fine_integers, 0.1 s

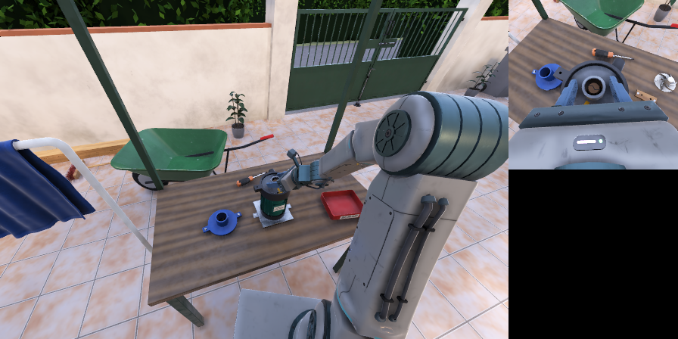R 540 138 212, 44 61 -66, 82 -57 2, 61. Base. Head 7 42. Camera 6 160 751, 73 9 -67, 12 -99 0
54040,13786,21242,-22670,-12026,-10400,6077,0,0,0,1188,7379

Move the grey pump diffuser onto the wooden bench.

54049,13698,21133,-22742,-11938,-10431,2077,1,0,-5,1164,7382
